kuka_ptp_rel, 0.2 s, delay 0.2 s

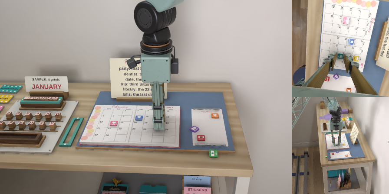R joints -32 52 92 0 36 -35, 747 455 44, 0 0 -100, 92 -38 0, 33. Torso joints 149. Base. Camera -29 703 622, 83 -22 -52, -29 -96 -5

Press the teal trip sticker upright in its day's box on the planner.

PTP_REL {A1 -0.02, A2 -0.61, A3 0.17, A4 0.00, A5 0.35, A6 -0.01}
GRIP(0.3)
